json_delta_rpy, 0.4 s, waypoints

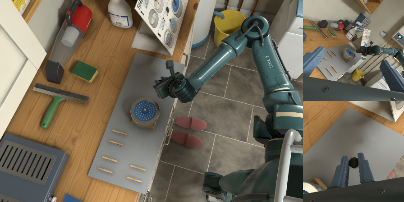R 453 -408 85, 47 -50 -73, -73 -69 0, 18. L 430 201 297, 35 -94 -7, -84 -34 42, 110. Base. Camera 354 106 1064, 11 -39 -91, -98 -19 -4

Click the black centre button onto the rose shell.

{"right": {"position": {"x": 9.5, "y": 92.8, "z": 32.5}, "rotation": {"roll": 0.3, "pitch": 0.3, "yaw": 12.2}, "grip": 0.00}, "left": {"position": {"x": 0.1, "y": 0.3, "z": 0.3}}}
